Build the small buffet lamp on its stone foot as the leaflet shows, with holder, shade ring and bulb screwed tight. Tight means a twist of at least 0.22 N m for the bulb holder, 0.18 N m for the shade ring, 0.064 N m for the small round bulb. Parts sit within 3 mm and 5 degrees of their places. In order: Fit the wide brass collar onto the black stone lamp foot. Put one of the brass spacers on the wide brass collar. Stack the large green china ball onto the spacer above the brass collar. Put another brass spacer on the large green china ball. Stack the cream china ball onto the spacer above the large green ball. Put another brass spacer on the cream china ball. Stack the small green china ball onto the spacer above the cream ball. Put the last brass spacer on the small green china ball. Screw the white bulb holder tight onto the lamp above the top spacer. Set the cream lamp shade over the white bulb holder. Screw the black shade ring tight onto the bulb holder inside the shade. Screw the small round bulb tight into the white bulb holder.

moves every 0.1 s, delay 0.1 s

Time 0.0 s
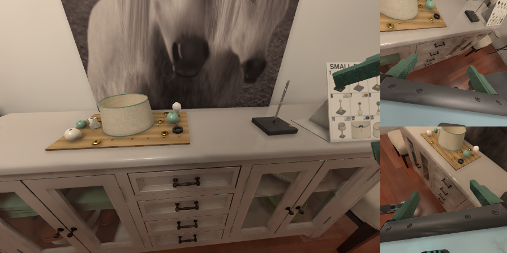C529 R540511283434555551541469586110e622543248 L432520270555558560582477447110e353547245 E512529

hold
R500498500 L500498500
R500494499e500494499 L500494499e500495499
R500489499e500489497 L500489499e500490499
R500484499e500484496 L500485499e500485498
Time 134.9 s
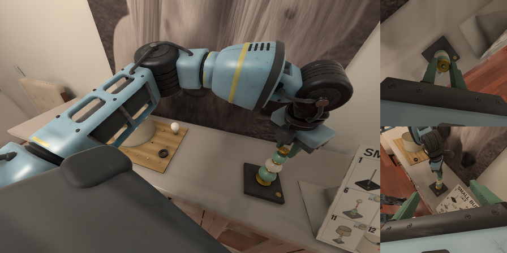C541 R601511259459556573571469563110e628548182 L569577311526596511538500408027e481523328 E535541

L500504500
L500505500
L500506500
hold
hold
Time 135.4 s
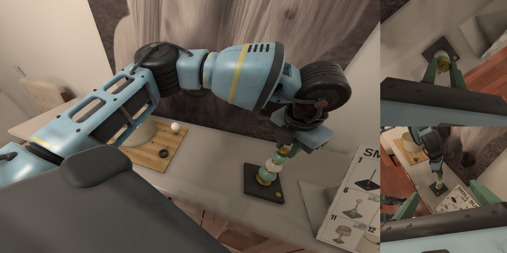C541 R601511259459556573571469563110e629548182 L569577311526596511538500408027e481523328 E535541

L500505500
L500503500
L500500500
L500499500
hold
L500500500
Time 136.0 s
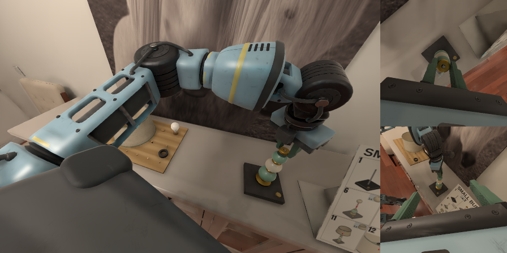C541 R601511259459556573571469563110e628548182 L569577311525596511538500408027e481523328 E535541

L500503500
L500505500
L500504500
L500502500
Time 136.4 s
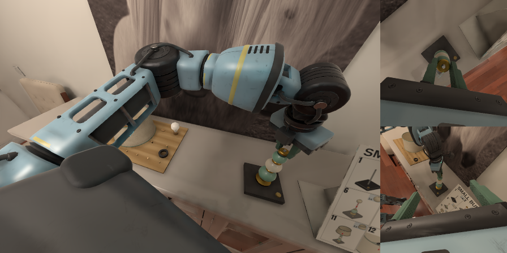C541 R601511259459556573571469563110e628548182 L569578311525596511538500408027e481524328 E535541

hold
hold
L500501500
L500502500
hold
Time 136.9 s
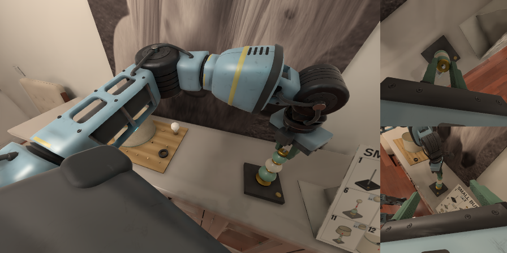C541 R601511259459556573571469563110e628548182 L569579311526596511538500408027e481524328 E535541

hold
hold
L500500500500500500516
hold
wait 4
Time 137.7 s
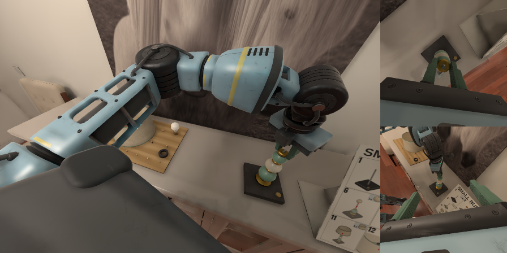C541 R601511259459556573571469563110e628548182 L569579311526596511538500408034e481524328 E535541

hold
hold
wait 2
L493492497
L483483494
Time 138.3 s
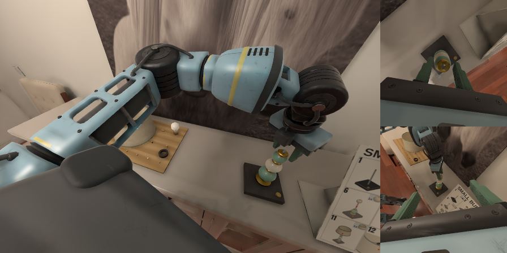C541 R601511259459556573571469563110e628548182 L569579310525596511538500408043e481524328 E535541

L472478496500501501500
L462481501499502501500
L455491511499503502500e458493514
L452502519499503502500
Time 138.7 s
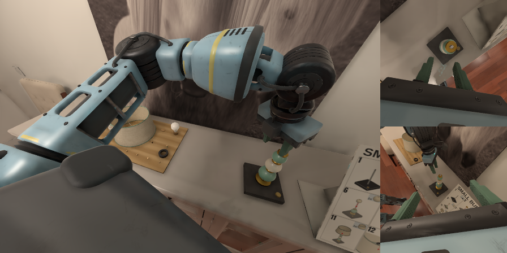C541 R601511259459556573571469563110e628548182 L555571310525596510537500407043e472520331 E535541

L451506523500504502500
L450508524500504503500
L450506523500504503500
L450506522499504503500
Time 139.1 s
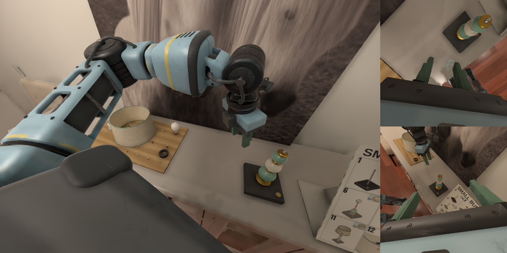C541 R601511259459556573571469563110e628548182 L534573320523597509531501405043e450522337 E535541

L450506523499504503500e448510501
L451506523500504503500e450509497
L451506523500504503500e452512494
L451505523500504503500e452512491
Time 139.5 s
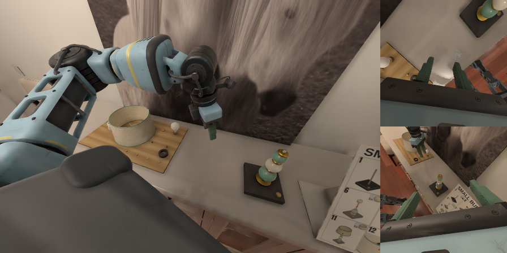C541 R601511259459556573571469563110e629548182 L512575329520598507525502403043e428527338 E535541

L450507523499504503500e454514488
L451506523499504503500e455512485
L451504523500504502500
L450507523500504503500
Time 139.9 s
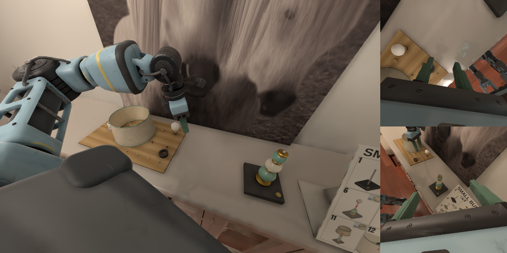C541 R601511259459555573571469563110e629548182 L491578340517599504519501402043e407532332 E535541

L450506523500504503500
L450506523500504503500
L451506523500504503500
L451506524500504503500
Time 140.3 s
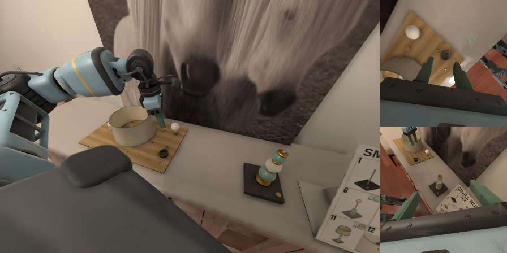C541 R601511259459556573571469563110e628548182 L469581349513599503513501401043e391539324 E535541

L451506523500504503500
L450506523500504502500
L450506523500504502500
L450506523500504503500
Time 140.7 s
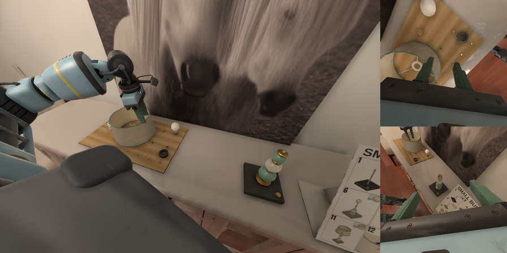C541 R601511259459556573571469563110e628548182 L447583359510599502507501400043e381543315 E535541

L451506523500504503500
L451506524500504503500
L450506523500504503500
L451505523500505503500
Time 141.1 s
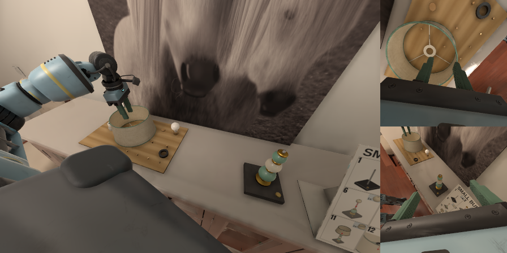C541 R601511259459556573571469563110e628548182 L425586369506600501500501400043e376545309 E535541

L451505523500505502500e498504498
L451506524500504503500
L451507523500504503500
L453510523501504502510
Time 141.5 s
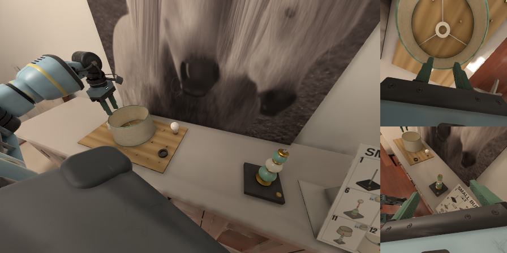C541 R601510259459556573571469563110e628547182 L403587379503600499494500400043e375545307 E535541

L461524519501503502500
L470536515501502502506
L481540510500502502500
L491536506
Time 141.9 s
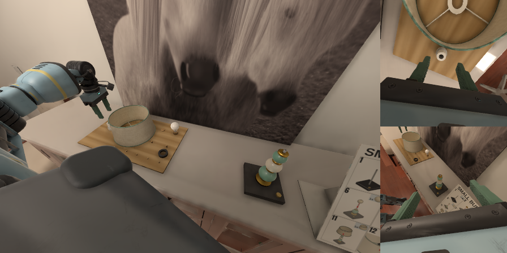C541 R601510259459556573571469563110e628547182 L387599386501600500490500401057e376546309 E535541

L497528503
L499519501
L500509500
hold
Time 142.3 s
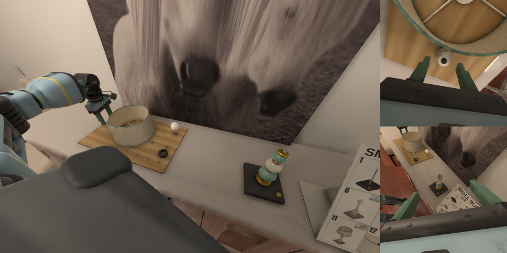C541 R601510259459556573571469563110e628547182 L385610387500600499489499401057e377547311 E535541

L500500500
hold
L500502500
L500509499
L500517499
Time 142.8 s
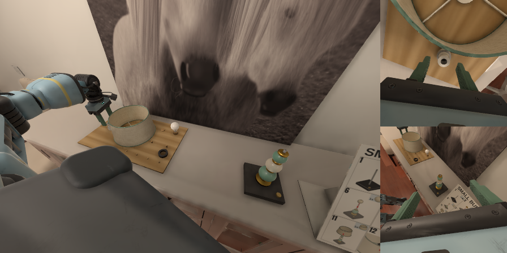C541 R601510259459556573571469563110e628547182 L385611387500600500489500401057e377547311 E535541

L500522500
L500522500
L500519500
L500514500
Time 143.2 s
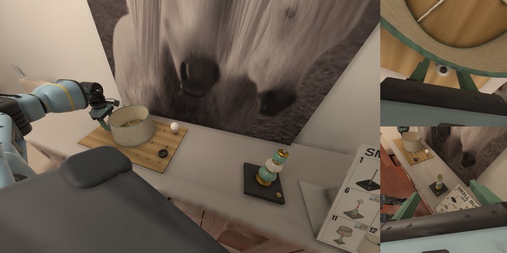C541 R601510259459556573571469563110e628547182 L385620387500600499489499401057e378548312 E535541

L500507500
hold
hold
L500500500501500500460
L500500500501500500460
